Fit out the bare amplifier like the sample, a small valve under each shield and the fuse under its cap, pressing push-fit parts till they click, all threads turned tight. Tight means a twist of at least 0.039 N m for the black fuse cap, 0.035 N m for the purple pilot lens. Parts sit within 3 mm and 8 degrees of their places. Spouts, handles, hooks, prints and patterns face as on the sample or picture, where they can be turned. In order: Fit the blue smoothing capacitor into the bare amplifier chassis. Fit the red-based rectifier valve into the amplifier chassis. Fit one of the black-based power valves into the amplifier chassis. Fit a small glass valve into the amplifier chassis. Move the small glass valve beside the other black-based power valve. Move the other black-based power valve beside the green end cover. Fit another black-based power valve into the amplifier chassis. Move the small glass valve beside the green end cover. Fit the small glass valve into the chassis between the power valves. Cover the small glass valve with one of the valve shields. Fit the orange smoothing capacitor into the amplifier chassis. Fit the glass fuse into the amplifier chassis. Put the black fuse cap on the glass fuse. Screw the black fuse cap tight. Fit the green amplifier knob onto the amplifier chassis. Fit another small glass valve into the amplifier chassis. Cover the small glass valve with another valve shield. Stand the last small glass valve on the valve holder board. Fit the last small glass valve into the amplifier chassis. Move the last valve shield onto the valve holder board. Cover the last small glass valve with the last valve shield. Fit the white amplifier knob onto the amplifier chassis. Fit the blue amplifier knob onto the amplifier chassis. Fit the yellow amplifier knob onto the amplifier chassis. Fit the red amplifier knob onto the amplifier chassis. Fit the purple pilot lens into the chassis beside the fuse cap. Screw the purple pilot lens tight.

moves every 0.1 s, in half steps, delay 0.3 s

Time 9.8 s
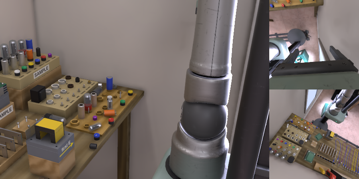C526 R561590539500600500537500593110e547514451

hold
R490500501
R473500502501500503500
R443500504503500507500
R413500506505500510500
R391500506506500513500
R384500506505500515500
R381498507505500515500
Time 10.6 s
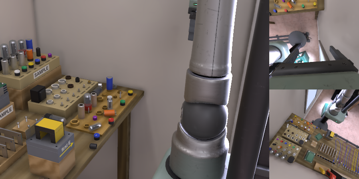C526 R549590539495600502537500593110e546514450

R379498507506500513500
R379500507506500513500
R380500506505500515500
R380500506505500515500
R380498506506500516500
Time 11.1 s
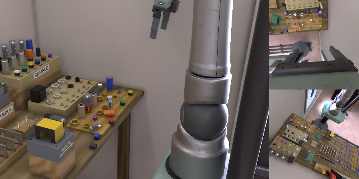C526 R516590541483598507537500593110e543514450

R380498509506500516500
R380500509506500513500
R379500507506500513500
R380498506505500515500
R387498506505500515500e480512535
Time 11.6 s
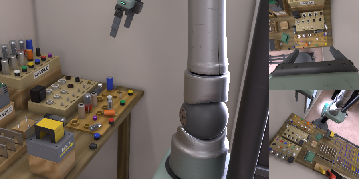C526 R483590544470595512537500593110e538516456

R396500507506500513500
R423504505505500510500
R453514503503500507500
R479514503
hold
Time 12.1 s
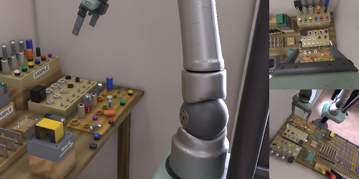C526 R454590545459590516537500593110e531519465

hold
hold
R500500500
R502502501
R508514510
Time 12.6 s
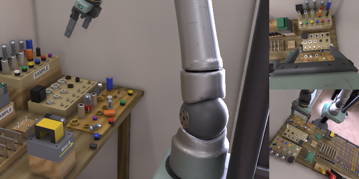C526 R451592545458589516537500593110e530520466

R518532524499500494500
R533558541497500491500
R544576554496500488500
R553588562494500487500
R554592564494500487460
R556592565495500485460
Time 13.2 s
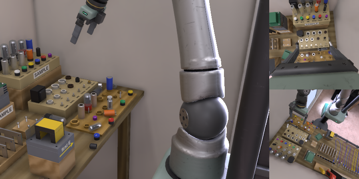C526 R458604554464592515537500593110e529523474

R554592564495500485460
R550590563494500487471
R545590555496500488500
R533586541498500492500
R520578525499500494500
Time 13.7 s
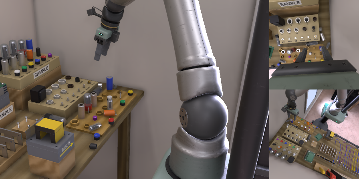C526 R472629571476597509537501593041e526536493

R510558511
R502536501
R501514498
hold
hold
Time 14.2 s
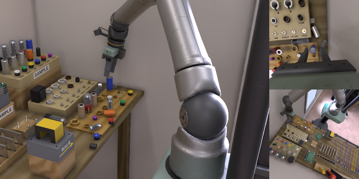C526 R478647577481598507536500593041e524545503

R497510498
R495520497
R494526498
R495528497
R497528498
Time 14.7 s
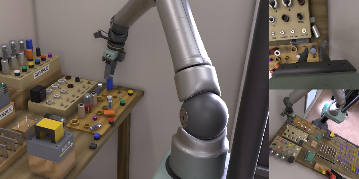C526 R477650577481598507536500593041e524546503

R498522499
R500518500
R500512500
R500506500
R500500500500500500460
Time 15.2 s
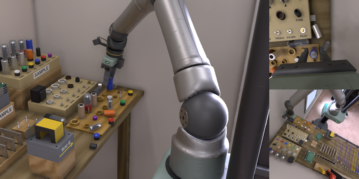C526 R476656577481598507536500593041e523549505

hold
hold
hold
hold
R497490501
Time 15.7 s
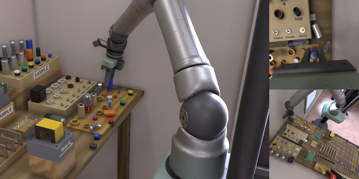C526 R476657577481598507536500593025e523549506

R494478501
R480460506
R459446509
R434432514
R417428522
R406436525
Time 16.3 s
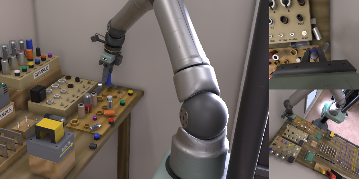C526 R472649578481598507536500593025e521548504

R401450524
R401476524
R404504526
R419532522502500501500
R437546517
